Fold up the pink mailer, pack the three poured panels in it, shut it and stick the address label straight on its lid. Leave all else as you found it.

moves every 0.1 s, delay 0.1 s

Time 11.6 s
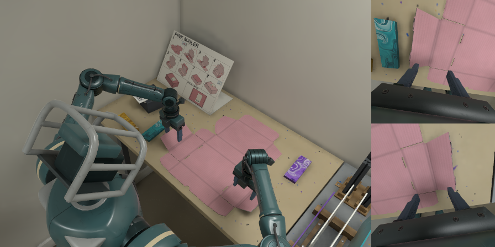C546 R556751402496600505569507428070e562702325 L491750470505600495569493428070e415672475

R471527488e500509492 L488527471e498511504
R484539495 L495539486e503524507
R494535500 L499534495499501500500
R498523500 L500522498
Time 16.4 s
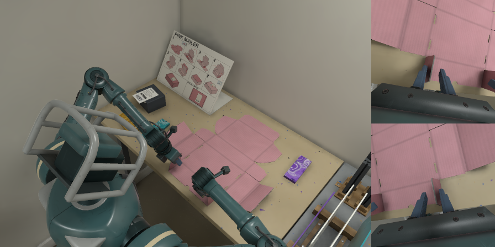C546 R532759409529587540569510429030e561709328 L496759446541587527567491427030e424672474

R508509494515503479500 L495508508520497483500e506546510
R507509498511502485500 L498508508515497488500e504542508
R505506502 L502506506507498494500e500528504
R504504503 L503504504e498512502
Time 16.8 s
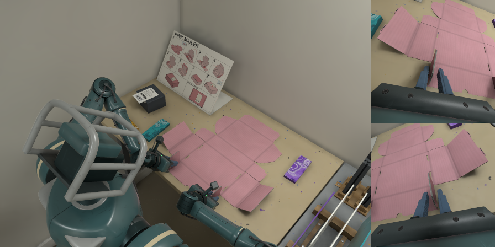C546 R535763406551567553569505427022e560715327 L494762449556568548569495427022e425689477

Le498504501
hold
hold
R499500501501501500500 L501500502501501500500
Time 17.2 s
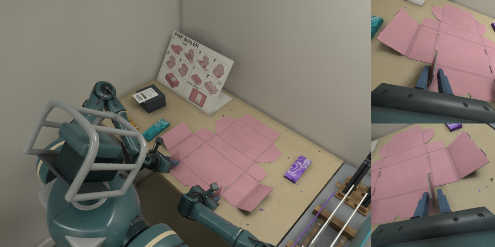C546 R535764407551567553569505427022e560715327 L495763450556567548569495428022e425690477

R499500503501501500478 L501500504501501500478e493503503
Le493505503
hold
hold
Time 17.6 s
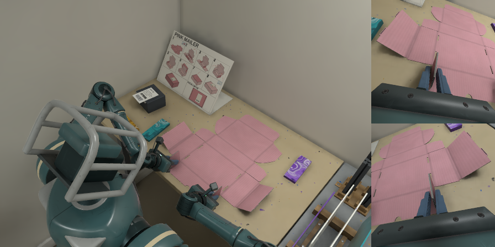C546 R535763408552567553568506427008e560715328 L495763451557567548568495427012e423691478

hold
R499500501500500500500
L500500499499500500500
R499499500498500503500 L500500499497500502500
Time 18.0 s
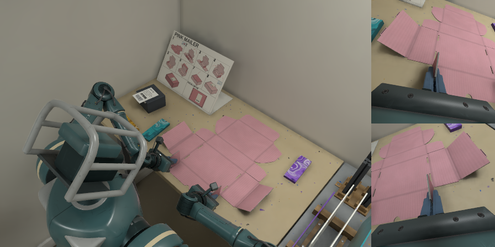C546 R535763408552567553568505427002e560715328 L495763451556567549568496427003e423691478

R499498500495500506500 L500499499494500506500
R500497500489500511500 L500498500489500511500
R500496500484500516500 L500497500484500517500
R500496500480501521500 L499497501480499521500
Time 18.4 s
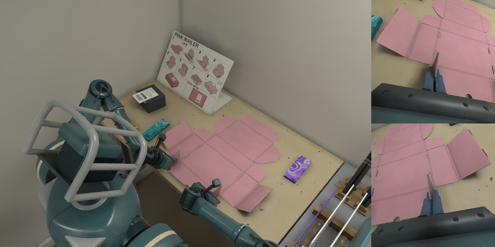C546 R535762408543579544568504427002e561710329 L495761451548578540568496427003e420684478

R500496500477501524500 L499497501477499524500
R501497500475501526500 L499499501475499527500e507495498
R501498500474501527500 L499500502474499529500
R500500500473501528500 L498503502474499529500
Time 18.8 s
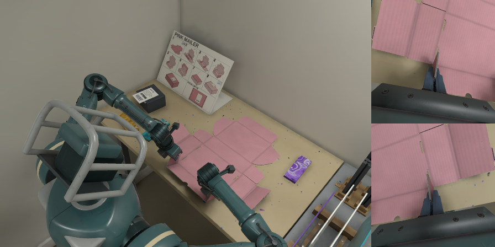C546 R536760408509599514566504425002e561705335 L496759451515599509570496429003e423682476

R500503500473500527500 L498505502474499529500
R500505500473500526500 L498507502475499528500
R500507499475500524500 L498508501477500527500
R500508498478500521500e484502535 L498509500481500524500
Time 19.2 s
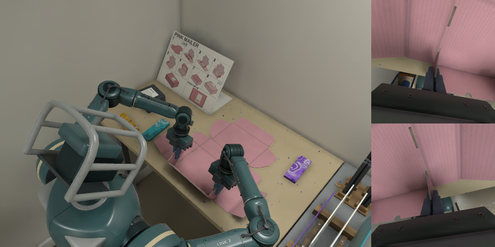C546 R536760409468592476565502424002e556709350 L496760452475592470572497430002e439692472

R500508498482500517500e484497533 L497509500484500520500
R500507499488501511500e487499524 L497507500490500514500
R500505499492500506500 L497506500494500509500
R500504499496500502500 L497504500498500505500
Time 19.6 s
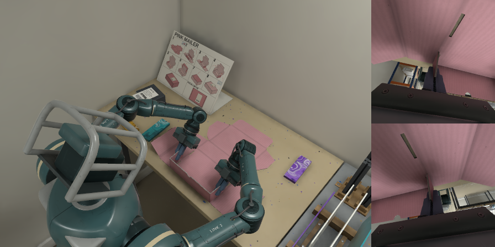C546 R536762409448575458564501423002e551708360 L496761452455575451572498431002e449700467

hold
hold
hold
R500500500500500500500 L500500500500500500500
hold
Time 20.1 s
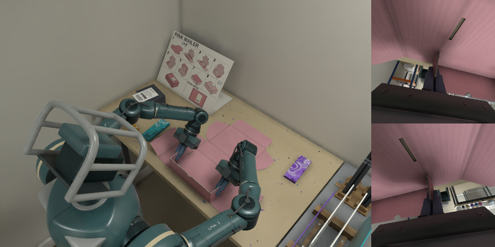C546 R536763409446572456564501423002e549709362 L496762452453572449572498431002e450702466

hold
hold
R500500500500500500522 L500500500500500500522
hold
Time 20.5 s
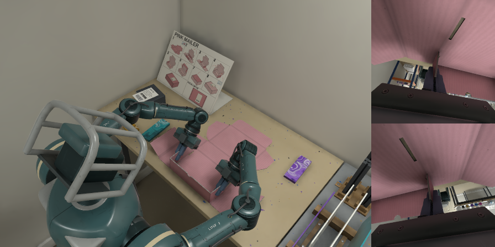C546 R536763409446572456564501423002e550708362 L496762451453572449572498431002e450702466

hold
hold
R500500500500500500507 L500500500500500501508
R502496501499500499500 L501496502501500502500
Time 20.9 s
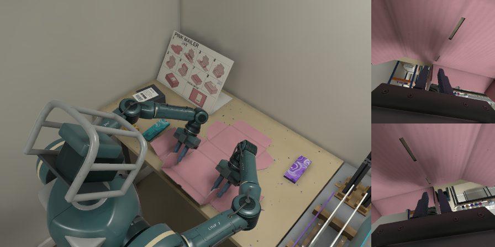C546 R536763409446572456564501423030e550708362 L496762452453572449572498431030e450702466

R506491503e497488506 L503491504
R510479507e495476510 L507479509
R514466510501500499540e494471513 L511467513501500500540
R516466506506500494500e504469496 L507467515506501494500e496472502
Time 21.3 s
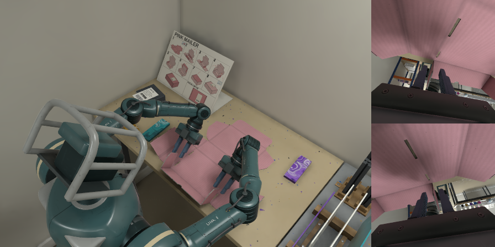C546 R540753412447572456564500423038e548700366 L499753455452572450572500431039e454698463

R516475498514499486500e519466469 L499474516513501485500
R513485491519499482500e525468454 L491484514517501480500
R511494487521499480500 L487493512519501477500
R510500485522499480500 L486499510519502477500
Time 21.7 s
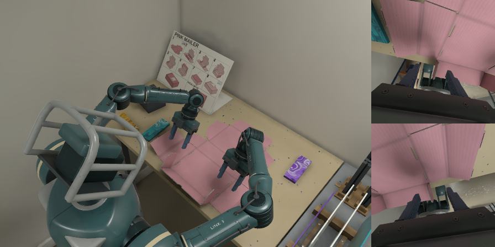C546 R546746409469592477565503424070e557686348 L496745462475592471571497429070e435682472

R509500485522499481500 L486500509518502477500
R506499488518499484500 L489499507515501480500
R503499492512499488500 L492499504511501486500
R502500496507499493500 L495500502506501493500
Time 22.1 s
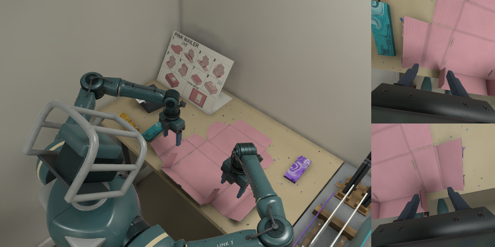C546 R548746403493600503568506427070e561682329 L491745465503600493568493427070e415678477

R501501498503500498500
L500501500500500500500
R500500500
hold
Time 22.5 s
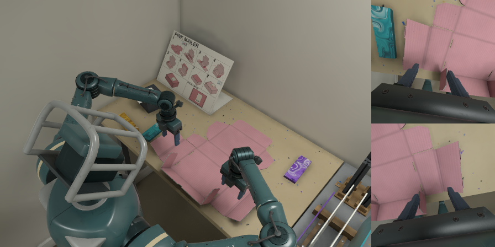C546 R549746403495600505568507427070e561682327 L491745465505600495568493427070e413678477

B504500500
B515501499
B531503497
B544504496
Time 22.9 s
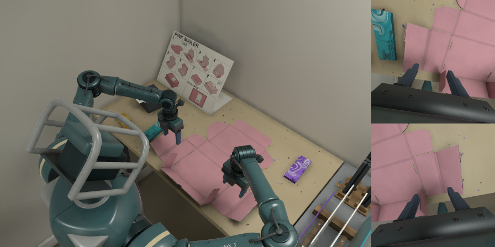C546 R553746407495600506567507426070e565682332 L495745470505600495567493426070e418678482

B552505495
B553505495
B548504495
B537503497
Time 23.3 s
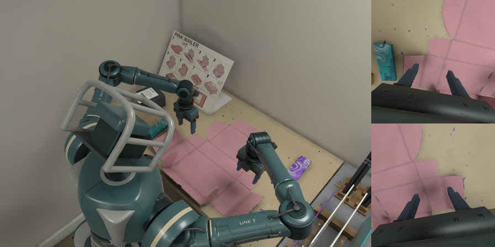C546 R569746423495600505566507425070e580682347 L513746487504600495566493426070e435678500

B523502498
hold
hold
R499505499 L499505498 B500500500
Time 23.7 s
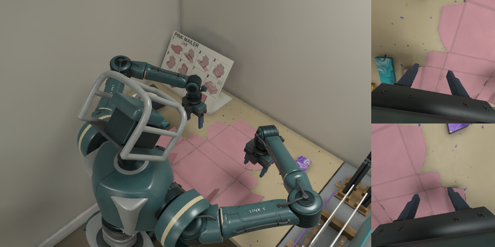C546 R573746427495600505566507425070e584682351 L517745490504600495566493425070e440678504

R500514500 L500514499
R501527502500499500500 L500527499500499500500
R500535501 L499535497
R499539500500499500500 L498538496500499500500
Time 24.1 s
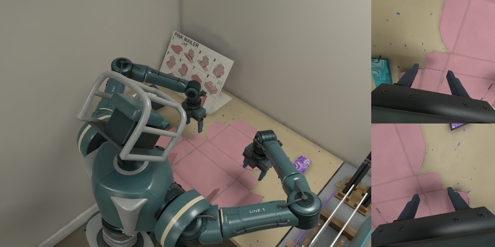C546 R573756427495600505567507426070e585687352 L517756490505600495567493426070e441683505

R500538500500499500500 L498538497500499500500e507512501
R500530500 L499530498e504510501
R500519500 L500519499e502509501
R500511501 L500511500e503505500
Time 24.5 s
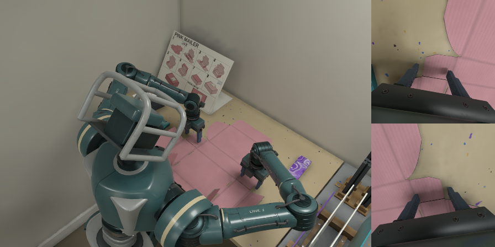C546 R573770427495600505567507426070e585693354 L516769489505600495567493426070e443688506

R500506500 L500506500
R500502500 L500502500
hold
hold
R498501503 L503501497
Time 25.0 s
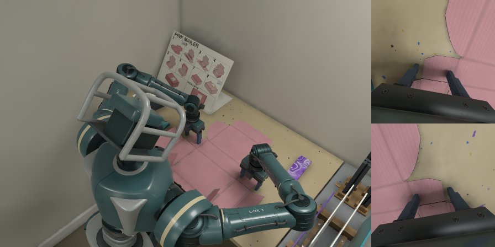C546 R573771427496600505567507426070e585694355 L516770489505600495568494427070e444688506

R495500506 L506500495
R493500508 L507500493
R494500507 L507499493
R496496504501499500500 L505496495
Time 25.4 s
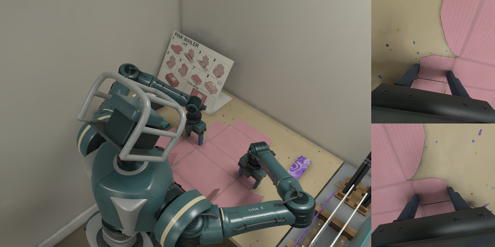C546 R571771430496600505567506426071e585694357 L518770487504600495568494427071e446688505

R497492503 L504492496
R496487504 L504487495
R494483506e499490502 L505483494
R492481508e498487505 L507480492
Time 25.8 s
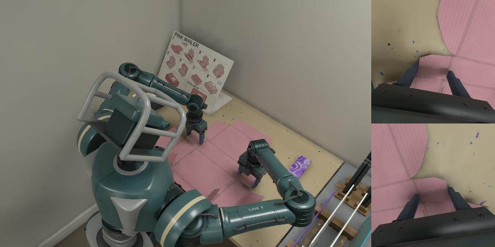C546 R571766430497600504568505427072e584691357 L519765486504600496568495427072e446686505

R490480510e498490506 L509479490
R488479512 L511479488
R486480514 L513480486499500498500
R485485515 L515485485
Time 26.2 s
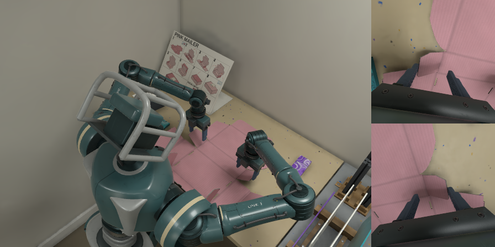C546 R568758433497600504568505427071e584687359 L522757483504600496568495427071e448683504

R484491516502500502496 L516491484498500498496
R482499519504500505500 L518498481495500496500e510500497
R479505521507500508484 L520505479492500493484e507506499
R481511520509500510500 L519511481490501492500
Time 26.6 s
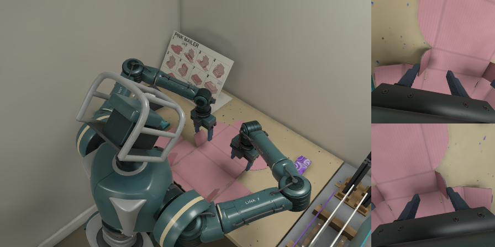C546 R562752440494600508568510427064e582685365 L528751476507600494568491427064e453680502

R484516516509500510479 L515516485489501492479
R489521512509500510500 L511521489490500491500
R491524510509500510493 L509524491490500491493
R491520510509500508500 L510521490492500492500
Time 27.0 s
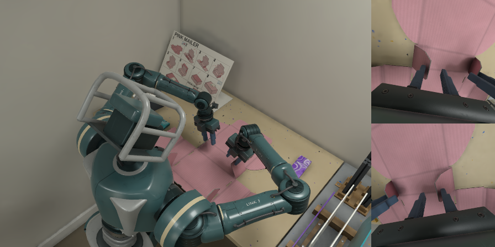C546 R555757447481596520565527429034e583690365 L534756469518596480565473429034e453685503

R491518508507500506500 L508518491495500494500
R494519506 L505519494497500496500
R497518504 L503518497
R498511502 L502511499
